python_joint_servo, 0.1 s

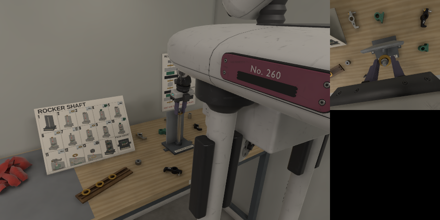R joints 68 105 -90 100 -80 80 26, 759 -150 208, 15 1 -99, 10 -99 1, 33. Torso joints 686. Base. Camera -169 405 654, 83 -42 -38, -45 -89 1
arm.servo_j([1.194, 1.829, -1.574, 1.750, -1.388, 1.389, 0.455])
arm.gripper.move(0.033)
torso.move(0.686)
base.move(0.000, 0.000, 0.000)

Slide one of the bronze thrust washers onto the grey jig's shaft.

arm.servo_j([1.298, 1.797, -1.555, 1.885, -1.504, 1.235, 0.511])
arm.gripper.move(0.030)
